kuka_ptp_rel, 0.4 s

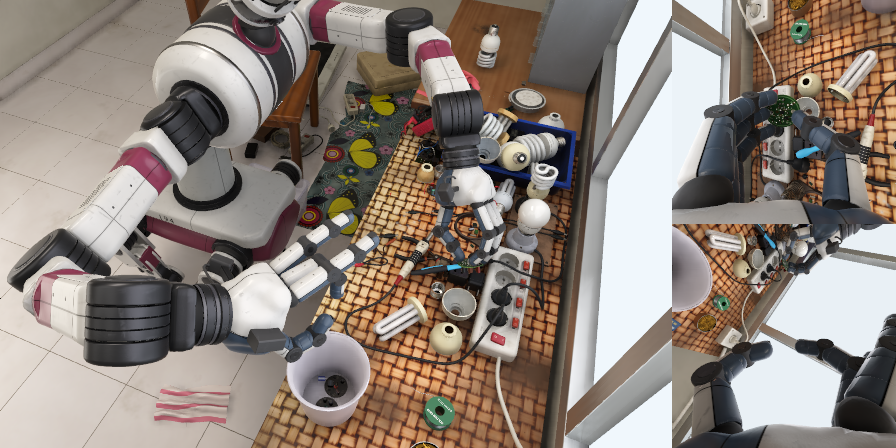R joints 155 86 99 75 130 86 118, 638 -523 333, 61 62 -50, 11 55 83, 23, tips 0 -21 129, 23 103 129, 0 19 131, -23 99 132. L joints 137 -10 94 55 90 56 -125, 771 -252 165, 36 -56 -74, -88 6 -47, 25, tips 0 18 144, 23 -16 145, 0 -24 147, -23 -17 145. Torso joints 16. Camera 750 -806 844, -24 60 -76, 93 37 0

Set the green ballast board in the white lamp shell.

R: GRIP(22.7)
L: PTP_REL {A1 -4.59, A2 -0.91, A3 -2.38, A4 -0.94, A5 -1.18, A6 -2.62, A7 -1.96}
L: GRIP(10.0)
